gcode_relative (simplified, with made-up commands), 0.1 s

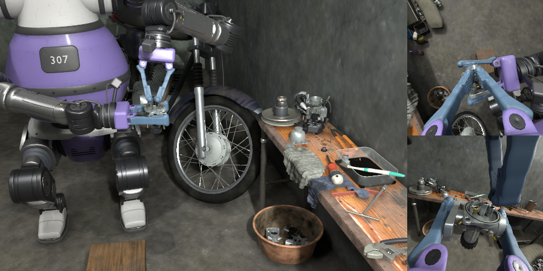R 506 283 209, 10 100 -1, 100 -10 1, 84. L 525 261 261, 34 -17 -92, -9 -99 15, 2. Camera 1535 204 615, -89 16 -42, 19 98 -3

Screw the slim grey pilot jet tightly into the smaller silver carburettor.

T1 G91 G1 X0.0 Y0.0 Z0.0 A0.0 B0.0 C0.0 S74.3
T2 G91 G1 X0.2 Y-0.2 Z-0.9 A0.0 B0.0 C0.0 S0.2
